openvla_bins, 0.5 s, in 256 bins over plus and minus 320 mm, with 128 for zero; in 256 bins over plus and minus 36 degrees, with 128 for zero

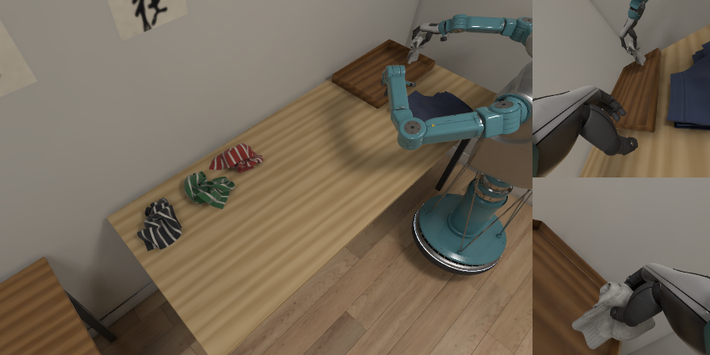R 784 -703 1907, -20 43 88, -68 -71 19, 16, tips 13 32 123, 21 62 125, 4 66 125. L 540 -402 1664, 4 49 87, -11 87 -48, 46, tips 15 -17 124, 21 -77 125, 4 -77 125. Base. Camera 1223, -2 -63 -78

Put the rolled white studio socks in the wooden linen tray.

119 118 149 132 131 138 4 128 128 128 128 128 128 128 128 128 128 128 128 128 128 128 121 128 128 128 128 128 128 128 128 128 128 128 128
